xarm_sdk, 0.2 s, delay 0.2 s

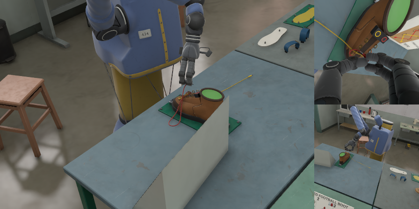R 701 -140 941, 28 -39 -88, 64 -61 47, 0, tips 0 -9 158, 15 8 159, -15 6 159. Base. Camera 1942 -879 1911, -73 35 -59, 49 87 -9
arm.set_servo_cartesian([700.9, -140.2, 941.1, 151.8, 4.3, 44.2])
arm.set_gripper_position(0)
arm.move_thumb(0.0, -8.7, 157.9)
arm.move_index(15.2, 7.6, 159.5)
arm.move_middle(-15.2, 6.0, 159.2)
base.move(0.0, 0.0, 0.0)

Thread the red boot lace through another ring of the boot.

arm.set_servo_cartesian([701.6, -153.1, 930.1, 151.8, 4.3, 45.2])
arm.move_thumb(0.0, -7.0, 156.9)
arm.move_index(15.2, 6.5, 158.9)
arm.move_middle(-15.2, 5.4, 159.3)
